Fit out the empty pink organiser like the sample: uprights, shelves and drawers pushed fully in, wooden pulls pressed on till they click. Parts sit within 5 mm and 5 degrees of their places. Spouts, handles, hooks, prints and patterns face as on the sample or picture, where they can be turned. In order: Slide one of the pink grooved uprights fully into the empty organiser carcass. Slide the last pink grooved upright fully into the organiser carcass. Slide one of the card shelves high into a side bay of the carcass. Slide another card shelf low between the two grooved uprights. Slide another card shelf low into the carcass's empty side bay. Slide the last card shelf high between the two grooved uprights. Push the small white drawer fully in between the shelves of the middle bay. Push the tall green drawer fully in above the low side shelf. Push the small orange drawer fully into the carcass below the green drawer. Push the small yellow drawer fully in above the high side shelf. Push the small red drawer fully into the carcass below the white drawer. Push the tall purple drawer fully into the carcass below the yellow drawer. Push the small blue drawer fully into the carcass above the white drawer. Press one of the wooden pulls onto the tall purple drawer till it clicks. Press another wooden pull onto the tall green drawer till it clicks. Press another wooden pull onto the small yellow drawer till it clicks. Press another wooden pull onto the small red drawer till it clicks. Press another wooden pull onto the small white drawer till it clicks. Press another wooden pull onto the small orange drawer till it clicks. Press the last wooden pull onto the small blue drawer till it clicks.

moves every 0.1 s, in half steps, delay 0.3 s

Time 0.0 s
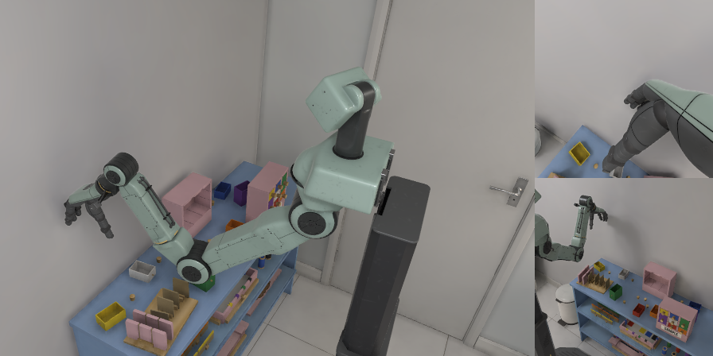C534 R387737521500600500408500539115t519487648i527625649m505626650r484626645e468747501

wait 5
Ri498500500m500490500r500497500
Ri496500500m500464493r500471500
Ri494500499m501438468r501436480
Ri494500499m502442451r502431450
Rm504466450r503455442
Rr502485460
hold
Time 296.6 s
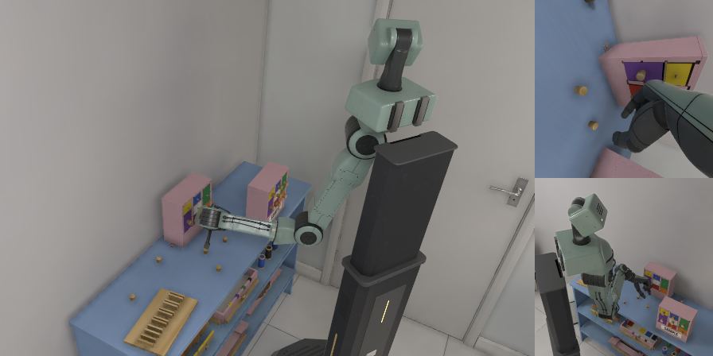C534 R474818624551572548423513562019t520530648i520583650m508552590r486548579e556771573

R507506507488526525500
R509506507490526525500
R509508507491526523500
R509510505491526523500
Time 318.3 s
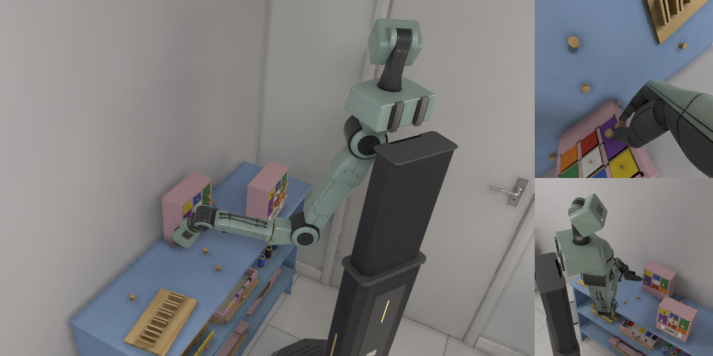C534 R447809608484536592451578461005t519538649i521571650m508554576r486552567e552770569

R511494508523476483500
R511494508522476485500
R511492508522476485500
R513492508523476483500
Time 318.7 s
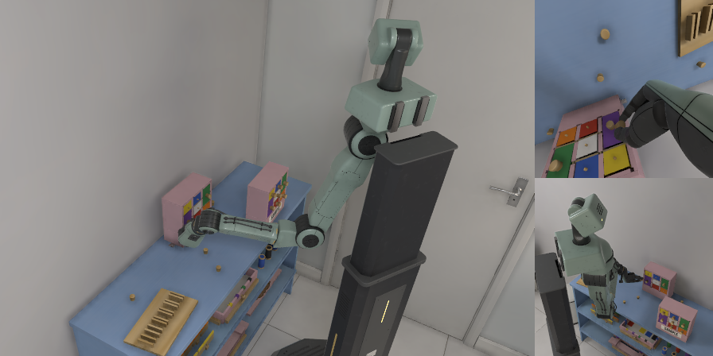C534 R449807609470523593469589468005t519538649i521571650m508554576r486552567e557771569

R513492508523476483500
R513492508523476483500
R511492508524476485500
R511492508522478485500
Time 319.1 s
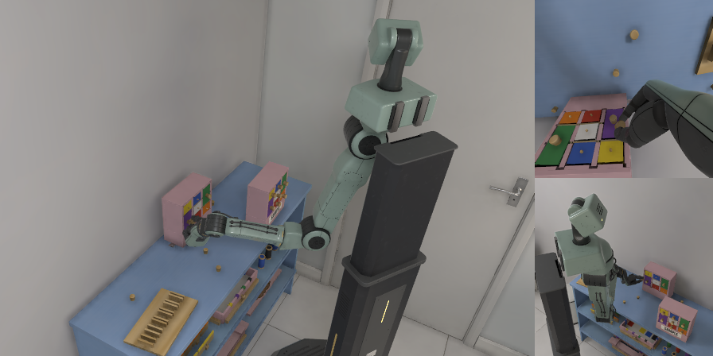C534 R451804611455512588485597479005t519538649i521571650m508554576r486552567e562773569

R511492510523478483500
R511492510523476483500
R511492510524476485500
R511492510524478485500
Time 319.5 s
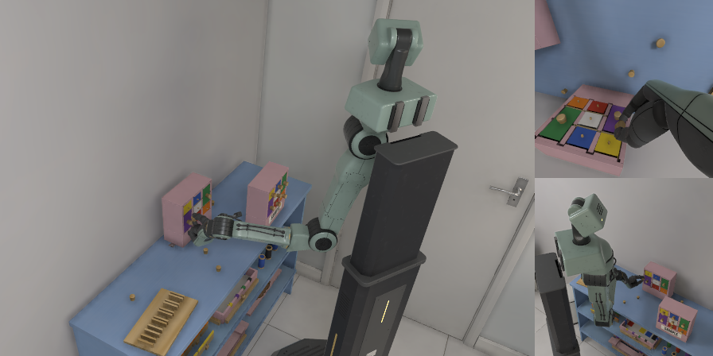C534 R453802612441504580500600495005t519538649i521571650m508554576r486552567e568774569

R511492510523478483500
R508490511523476483500
R506492511525476483500
R505492511525478483500
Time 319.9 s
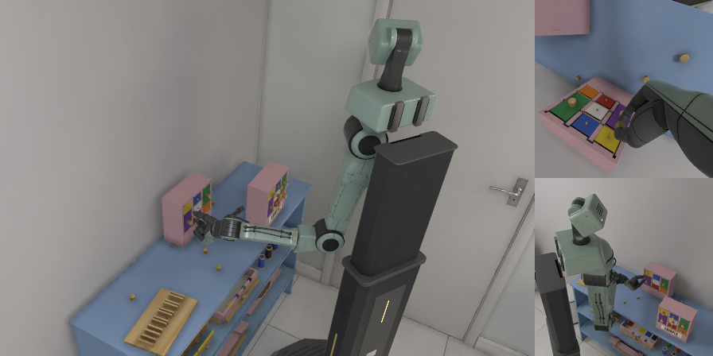C534 R455800614427499568512598514005t519538649i521571650m508554576r486552567e575775569

R502490512522478485500t503508498i501493498r500500501
R500490514520478485500
R498492514518482488500
R492494511513488492500
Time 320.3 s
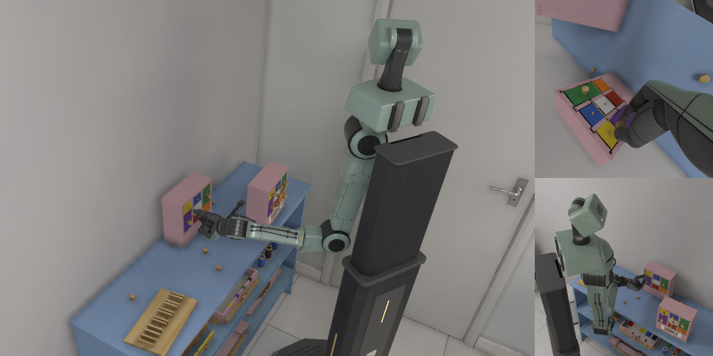C534 R455798616416498554520592534005t520538649i521571650m508554576r486552567e580776570

R493496509507492495500
Rt501509498r500500499
hold
hold
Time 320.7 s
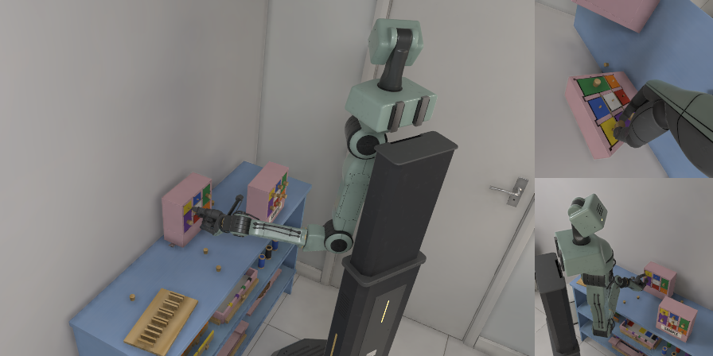C534 R454797618410500544523586545005t521538649i521571650m508554576r486552568e582776570

hold
hold
R498500502t500508498i501493498r500500501
R493500503
R489500505t500507498m500500501
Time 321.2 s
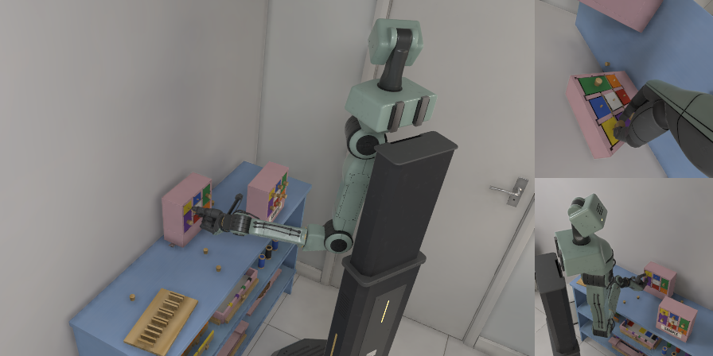C534 R454797618410500544522586545005t521539649i521572651m508554576r486552567e582776570

R489500505
R492500503
R493500503
R493500503t500508498
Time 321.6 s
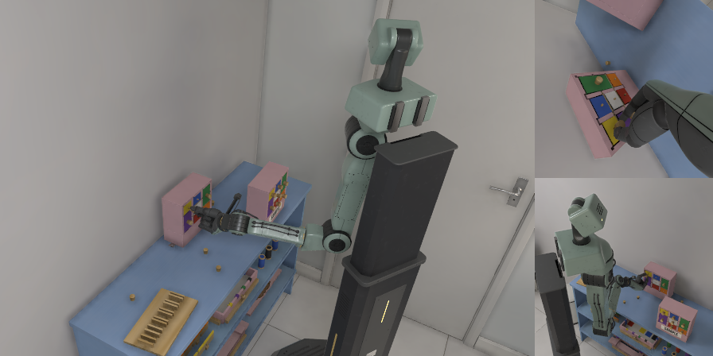C534 R452797619410500544522586545005t520538649i521572651m508554577r486552568e580776570

R493500503
R493500505
R493500505
R493500503
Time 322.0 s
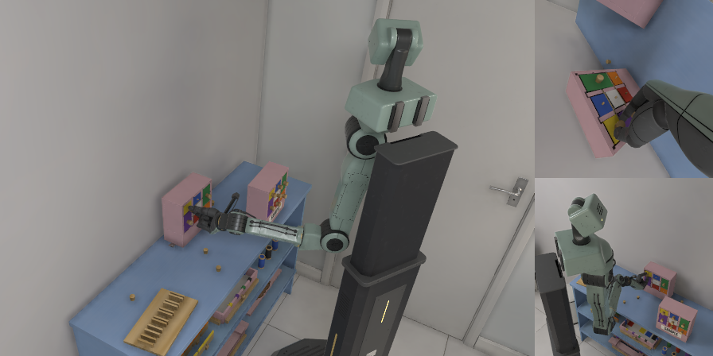C534 R450797619410500544522586545005t520539649i521572651m508554577r486552568e578775570

R493500503
hold
R498500502
hold
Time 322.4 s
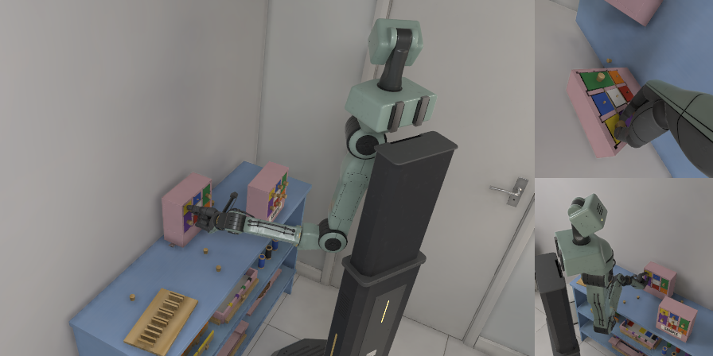C534 R449797620410500544522586545005t520539649i521572651m508554577r486552568e577775571

hold
Rt501504499i501496499
Rt500501500i500500501
Rt500499500i500501500
hold
Rt500499500i500501499
Rt500499500
Rt500495500i499506500
Rt500491500i498509500m500499506r500498505
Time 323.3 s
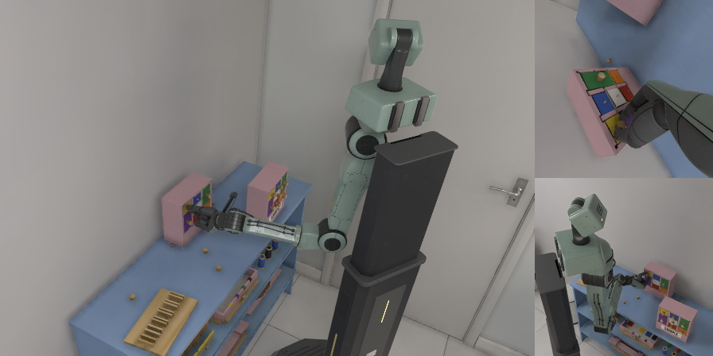C534 R449797620410500544522586545008t519537649i521573651m508554577r486552568e576775571

Ri499508500m500500505r500497508
Rt500497500m500499508r500497508
Rt500501500m500501504r500499506
R500500500m500500503r500500504
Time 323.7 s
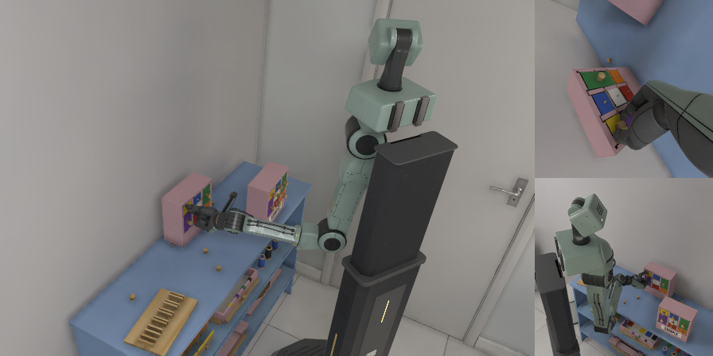C534 R449797620410500544522586545017t519530649i520580650m508553580r486550571e576775571

Rm500500503
Rm500500502
Rm500500502
Rm500500502
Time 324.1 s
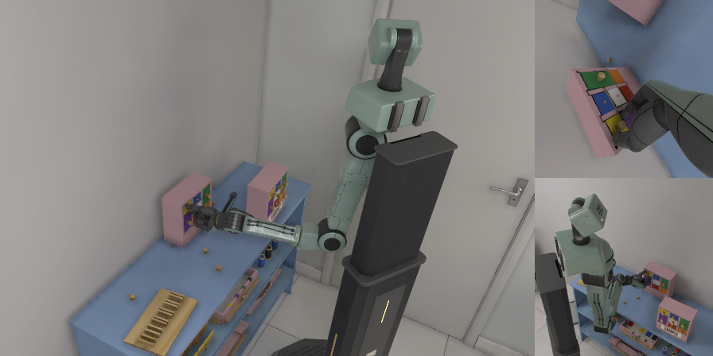C534 R448797620410500544522586545019t519530649i520583650m508553587r486549579e576775571

R504500499
R509500495
R520500491
R535500485
R534500475495506503500
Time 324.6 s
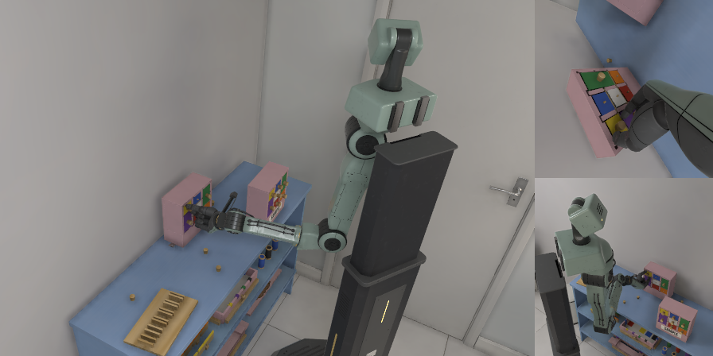C534 R449797620410500544522586545019t519530649i520583650m508553589r486549579e577775571

R519506466487516508500
R501510464480524511500
R487512466476526511500
R480510469474526510500
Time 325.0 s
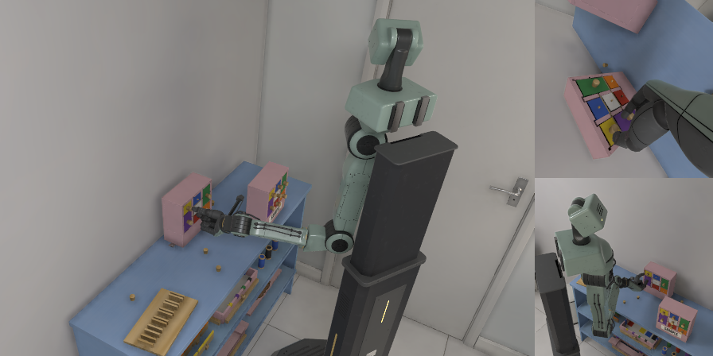C534 R456797615413500549522589540019t519530649i520583650m508553589r486549579e582776570

R482508471476526511500
R482506471476524513500
R480508471476524513500
R478508473474526510500
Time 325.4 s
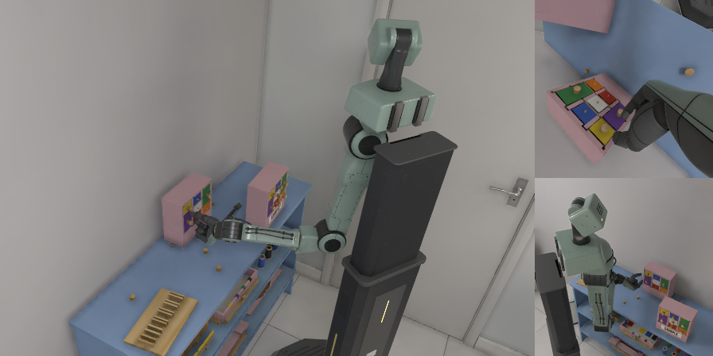C534 R453800609424503566520596519019t519530649i520583650m508553589r486549579e572775569

R478508473474526510500
R477508474476526511500
R477506474476524511500
R478506473474524510500
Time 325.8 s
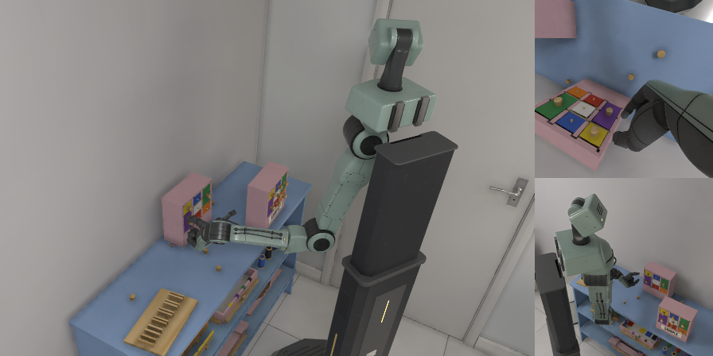C534 R449802603438510578512599497019t519530649i520583650m508553589r486549579e562773567

R477506474476526511500
R477506476476526511500
R477506474474526510500
R477504476474526510500
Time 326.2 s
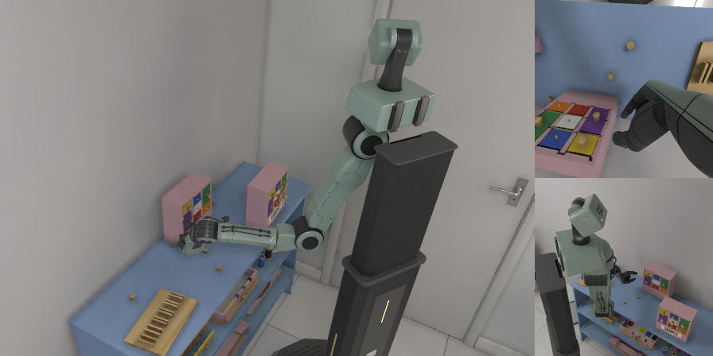C534 R445804597453520586501598478019t519530649i520583650m508553589r486549579e551769565

R477504476476526511500
R477504476476524511500
R479506477474524510500
R479506477474526510500
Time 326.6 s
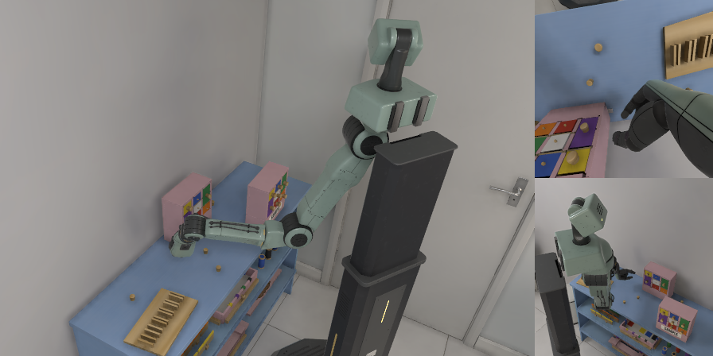C534 R440806591471534589485591460019t519530649i520583650m508553589r486549579e542765563

R477504476476526511500
R477504476477526509500
R477504476477526509500
R477504478476526511500
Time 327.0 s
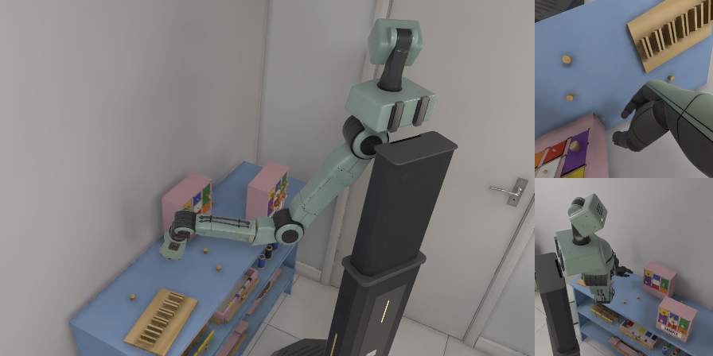C534 R436808587484547587471582450019t519530649i520583650m508553589r486549579e534761563

R479506479474526510500
R479504479474526510500
R479504479476524511500
R479504479476526511500
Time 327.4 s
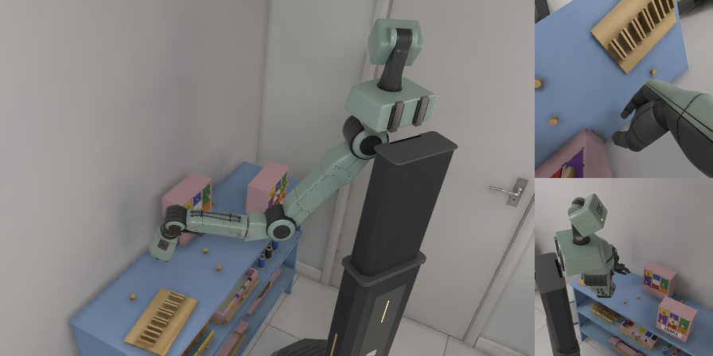C534 R432809581497562579454569444019t519530649i520583650m508553589r486549579e528757564

R479506479476526511500
R477504480476526511500
R479506481474526510500
R479506481474526510500
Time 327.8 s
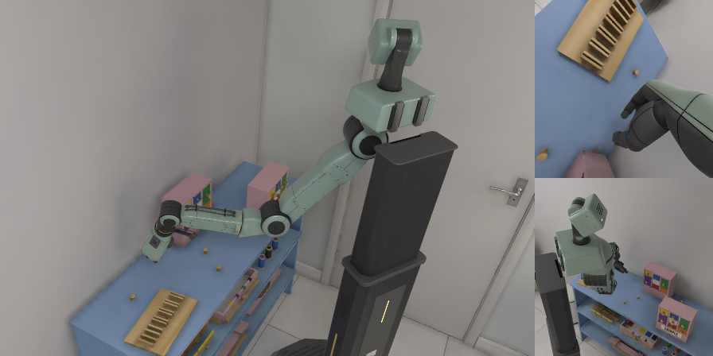C534 R426811575508576564436553445019t519530649i520583650m508553589r486549579e524754565

R479506479477526509500
R479506479477526509500
R481506479476526511500
R481506481476526511500
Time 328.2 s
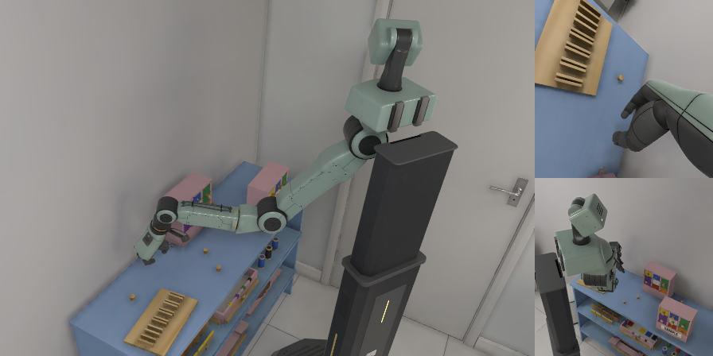C534 R422813570513586549423540450019t519530649i520583650m508553589r486549579e521752566

R481508481477526509500
R481508481477528509500
R479508479476528511500
R481510479476526511500
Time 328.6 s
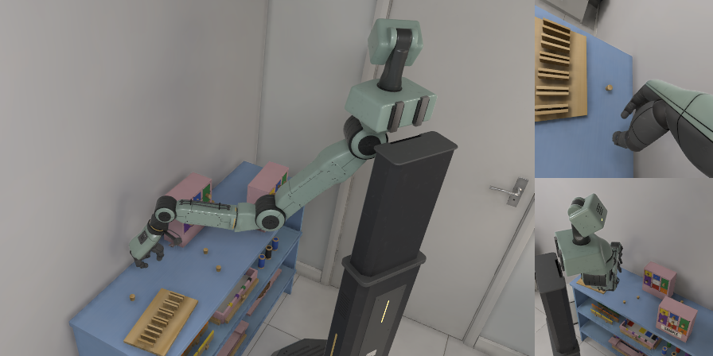C534 R418815565515594530412526461019t519530649i520583650m508553589r486549579e520751567

R481510481477526509500
R481510481477526509500
R481510479476528511500
R483512479476528511500
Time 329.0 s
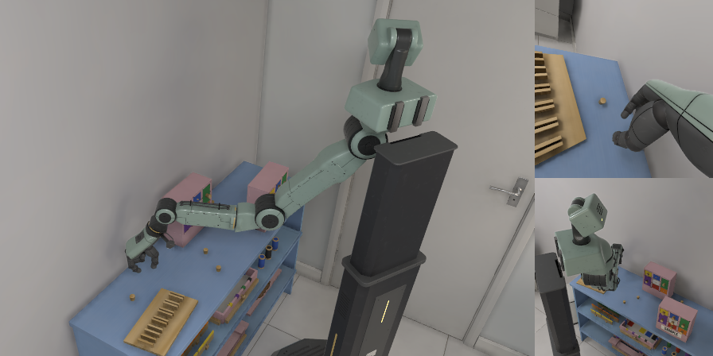C534 R413817560512599509404514477019t519530649i520583650m508553589r486549579e520751568

R483514477477526509500
R483518477477526509500
R483522477477526509500
R487524480481522507500
